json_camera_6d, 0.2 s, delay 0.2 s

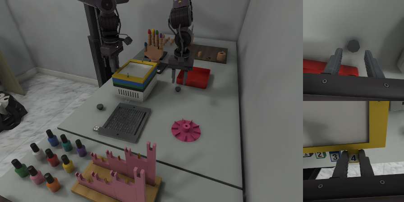R -171 -152 809, 0 79 61, -35 58 -74, 19. L 133 -97 836, 0 79 61, -96 -16 21, 42. Base. Camera 495, 0 -79 -61
{"right": {"position": [-0.171, -0.152, 0.809], "rotation": [0.937, 0.212, -0.276, -0.348, 0.577, -0.739], "gripper": 0.019}, "left": {"position": [0.133, -0.097, 0.836], "rotation": [-0.265, 0.590, -0.763, -0.964, -0.160, 0.210], "gripper": 0.042}, "base": [0.000, 0.000, 0.000]}

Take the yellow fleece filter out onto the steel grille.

{"right": {"position": [-0.171, -0.156, 0.805], "rotation": [0.937, 0.212, -0.276, -0.348, 0.577, -0.739], "gripper": 0.000}, "left": {"position": [0.133, -0.097, 0.836], "rotation": [-0.265, 0.590, -0.763, -0.964, -0.161, 0.210], "gripper": 0.042}, "base": [0.000, 0.000, 0.000]}
